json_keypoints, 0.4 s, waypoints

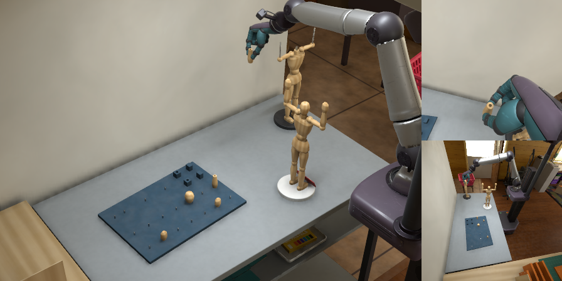R 721 41 412, 7 33 -94, 98 -19 1, 6, tips 15 31 124, 16 59 125, 6 46 63, -10 43 56, -22 41 51. Base. Camera -703 1328 1517, 62 -49 -61, -62 -79 0
{"arm": {"points": [712.6, 1.1, 524.9, 708.3, 43.6, 411.9, 733.9, 38.7, 412.2], "thumb": [15.3, 31.0, 123.9], "index": [15.7, 58.7, 125.2], "middle": [6.3, 45.6, 62.8], "ring": [-9.7, 42.6, 56.0], "little": [-21.9, 41.5, 51.2]}, "base": [0.0, 0.0, 0.000]}

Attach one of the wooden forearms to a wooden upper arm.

{"arm": {"points": [743.4, -169.5, 535.2, 747.8, -128.2, 422.2, 766.8, -134.4, 422.4], "thumb": [16.3, 40.8, 121.3], "index": [17.8, 49.6, 122.5], "middle": [6.2, 44.7, 63.4], "ring": [-9.8, 42.8, 55.7], "little": [-21.5, 41.1, 51.3]}, "base": [0.2, 0.0, 0.000]}
